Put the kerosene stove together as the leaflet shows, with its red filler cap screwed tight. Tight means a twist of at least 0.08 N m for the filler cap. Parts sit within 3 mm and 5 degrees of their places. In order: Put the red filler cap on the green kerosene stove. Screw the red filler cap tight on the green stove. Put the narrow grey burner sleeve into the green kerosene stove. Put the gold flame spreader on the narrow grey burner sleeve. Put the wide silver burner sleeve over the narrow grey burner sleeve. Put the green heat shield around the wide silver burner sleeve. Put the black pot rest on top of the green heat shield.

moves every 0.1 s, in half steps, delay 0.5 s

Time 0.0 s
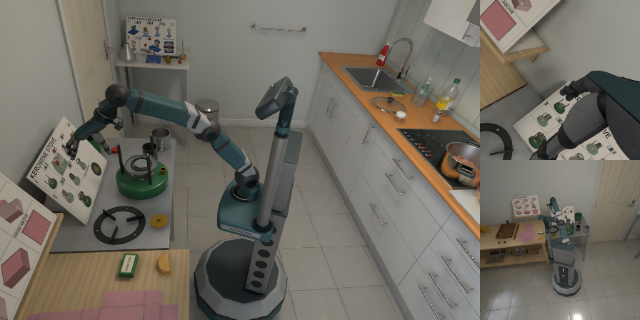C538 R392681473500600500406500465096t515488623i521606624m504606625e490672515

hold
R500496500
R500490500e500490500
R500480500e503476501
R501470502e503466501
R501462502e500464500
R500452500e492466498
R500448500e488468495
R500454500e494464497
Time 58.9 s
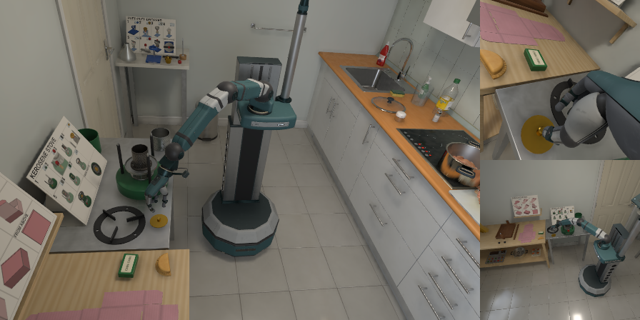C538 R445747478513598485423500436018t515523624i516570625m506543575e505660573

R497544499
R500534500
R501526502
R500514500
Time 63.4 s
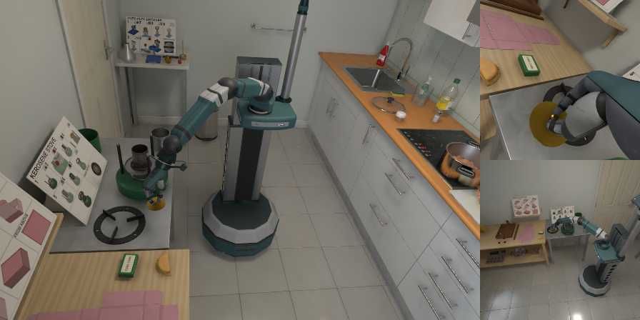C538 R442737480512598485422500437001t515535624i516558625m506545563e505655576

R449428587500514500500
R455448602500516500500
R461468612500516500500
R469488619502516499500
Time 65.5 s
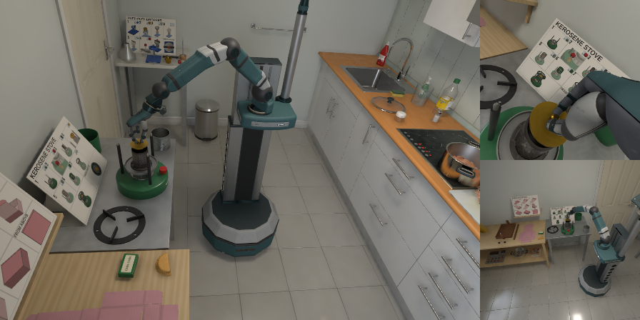C538 R415708537507598481406500466001t515535624i516558625m506545563e504623606

R500508500
hold
R500500500
hold
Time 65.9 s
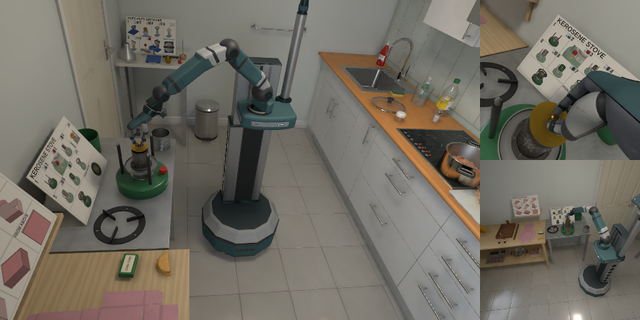C538 R415712537507598481406500465001t515535624i516558625m506545563e503625606

Rt503511496i502489496
Rt501504499i501496499
Rt500499500i500501500
Rt499497500i499503500
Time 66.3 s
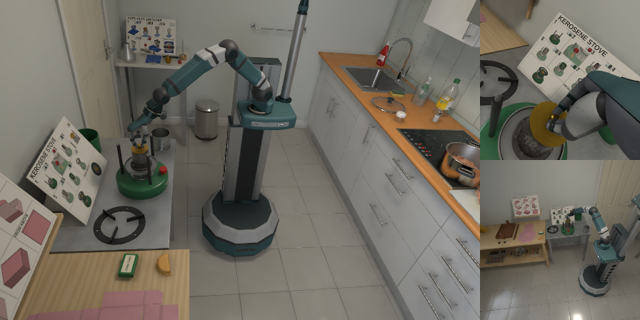C538 R415714537507598481406500466001t515535624i516558625m506545563e502625605

Rt499495500i499505500
R500500500t499491500i499509500m500499505
Rt500493500m500499504
Rt500496500i500505500m500499508
hold
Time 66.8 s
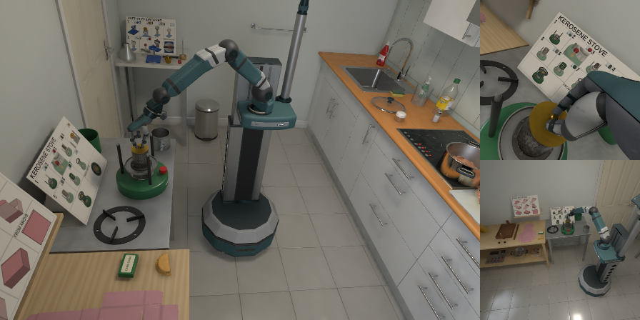C538 R415714537507598481406500466003t516534624i516559625m506545563e502625605

hold
R500498500m500501503
R500488500m500500502
R500472500m500500502
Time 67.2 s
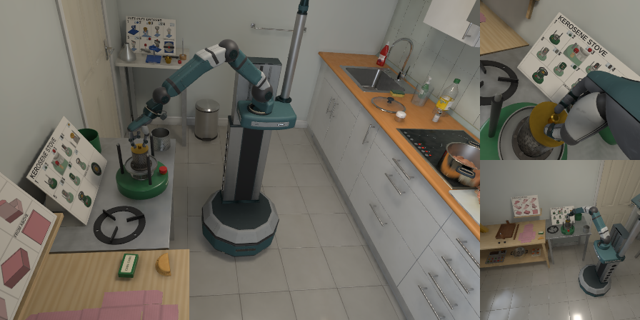C538 R415714537507598481406500466014t515526624i515567625m506544566e502625605

R500450500m500500502
R500434500
R501444502
R500462500
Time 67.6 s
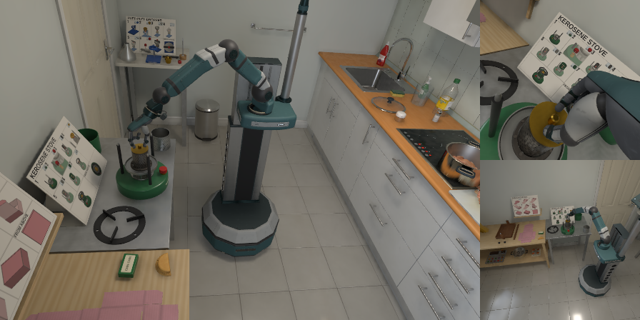C538 R415714537507598481406500466016t515525624i515569625m507543571e502625605

R500482500
hold
hold
hold
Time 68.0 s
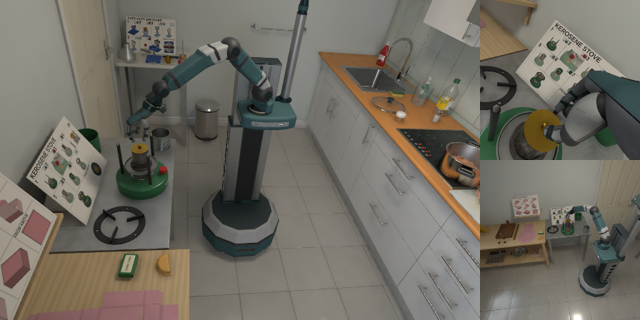C538 R415704537507598481406500466016t515525624i515569625m507543574e505622607

Rt500496501i500505501m499500504
Rt500485502i501516502m499505523
Rt500473501i504528501m497528544
Rt500469499i506527499m498548546
Rt500475497i506522497m499551529
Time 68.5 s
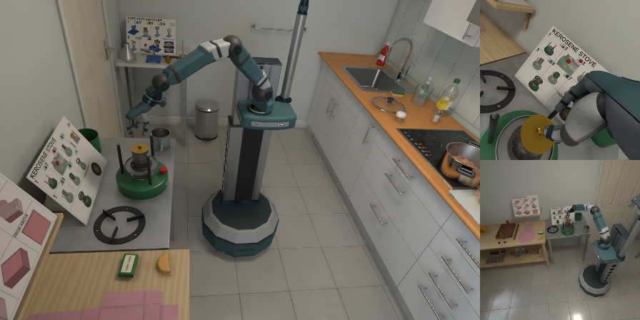C538 R415699537507598481406500466016t515525624i515569625m507543574e506621608

Ri505511497m503534509
Rm503522500
hold
Ri499504499m499507500
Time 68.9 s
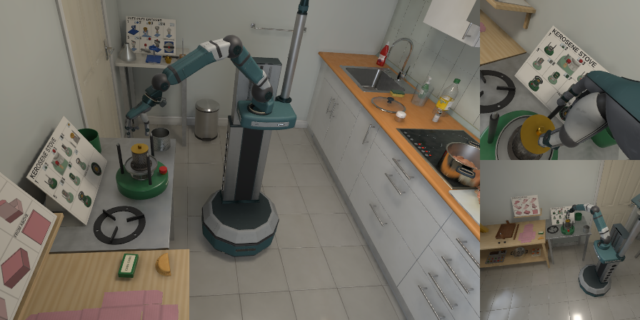C538 R415699537507598481406500466051t515507626i517590628m504555608e506621608

Rm498509498
Rm498509498
Ri500505498m499509498
Ri501506497m500509497
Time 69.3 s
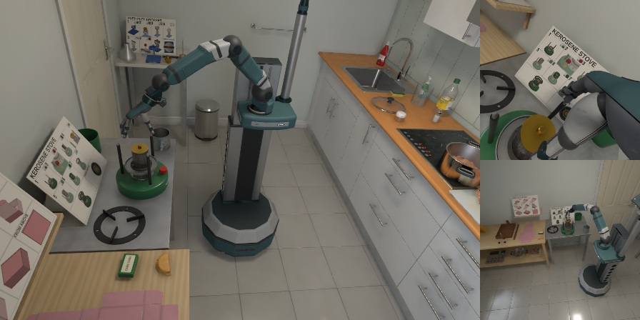C538 R415699537507598481406500466096t515488623i523603625m506602626e506621608

Rm500507498
Ri501505497m500506498
Ri500508496m500504499
Ri500508496m500503499
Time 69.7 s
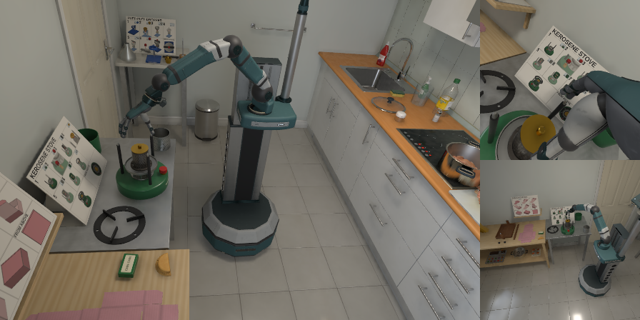C538 R415699537507598481406500466096t515488623i522607624m504613624e506621608

Ri500508496m500503500
Rt500501500i501506496
Ri501505497m500503500
Rm500502499
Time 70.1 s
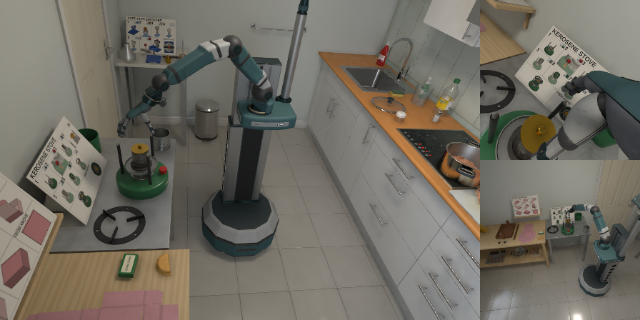C538 R415699537507598481406500466096t515487623i523614620m504621622e506621608

hold
R500504512
R503510529503500501500
R505518557505500501500
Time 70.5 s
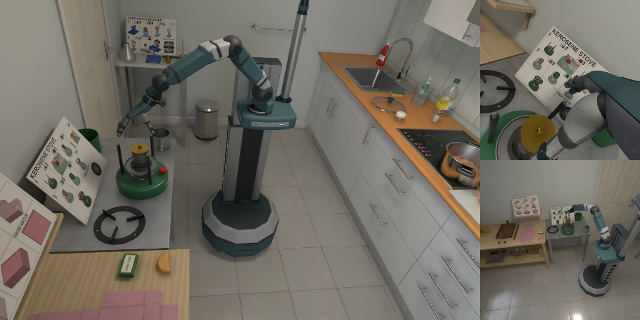C538 R415699537507598481406500466096t515488623i523623615m504625621e506621608

R508526583508500502500
R515532602511500503500
R519538614511500503500
R522542619511502503500
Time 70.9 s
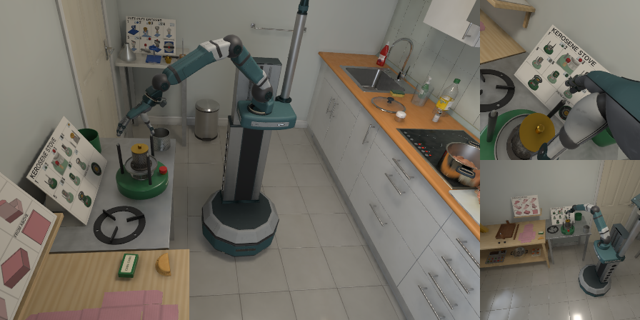C538 R415700539506598482406500466096t515488623i524625614m504627620e506621608

R520546620511502503500
R518550619511504503500
R515552618510508501500
R511554619507510500500
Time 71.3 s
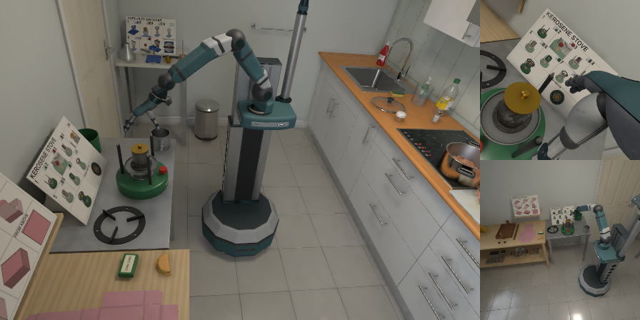C538 R417706558504599488406500466096t515488623i524625614m504627620e509616615

R505558617507514500500
R499556607504514500500
R496548590503514501500
R496536565503512501500
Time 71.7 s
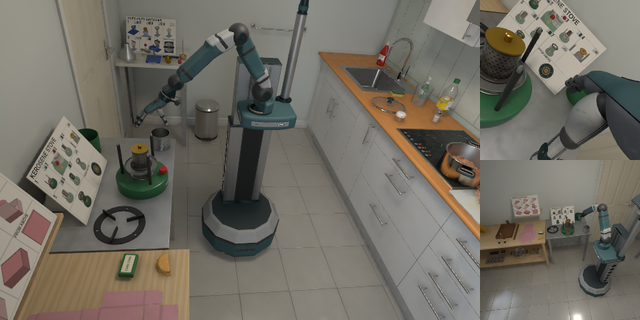C538 R421717583501600496405499469096t515488623i524625614m504627620e513612623

R496522541502508499500
R499510522
hold
R499500503
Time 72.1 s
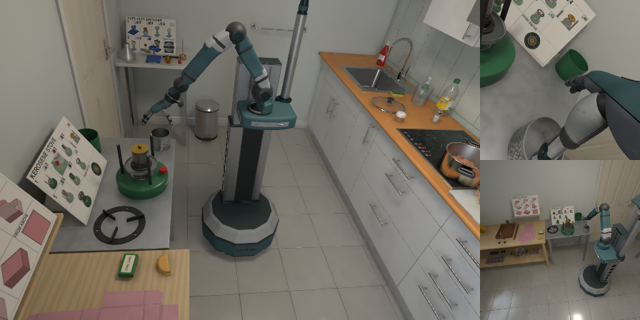C538 R422729606500600499402500479096t515488623i524625614m504627620e510612629

hold
hold
hold
R500510500
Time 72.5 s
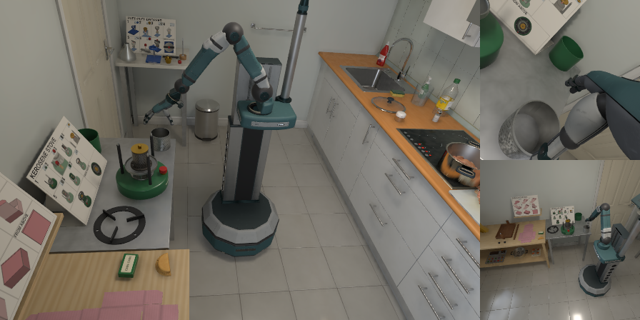C538 R422733614500600500401500483096t515488623i524625614m504627620e507614632

R500522500
R501536502
R501548502
R500550500
R500544500
R500534500
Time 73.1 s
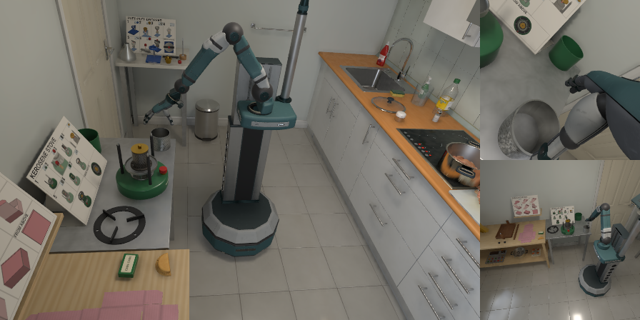C538 R422734614500600500401500483096t515488623i524625614m504627620e506614632

R500524500
R500514500
hold
hold
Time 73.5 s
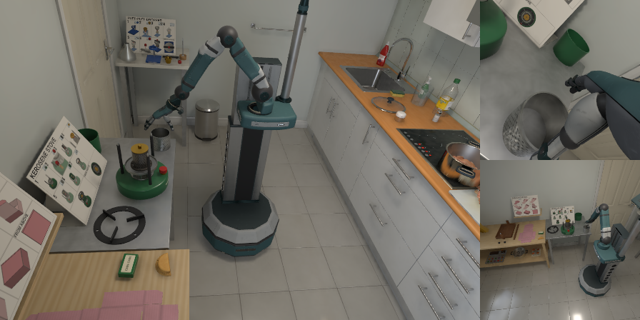C538 R422743614501600500401501483096t515488623i524625614m504627620e500619631

hold
Rt500510502i500471511m502475505
hold
Ri500475508
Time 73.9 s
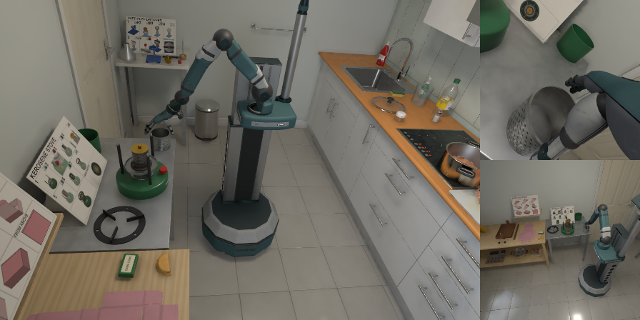C538 R422749614500600500401500483096t515488623i524625614m504627620e496622630

Rt500500501i500492503
Rt501508503i499491503m500499501
Rt501519504i499488503m500495501
R502500499500500500500t502531504i499483503m500491501
R500502500t502532503i499482503m500489501
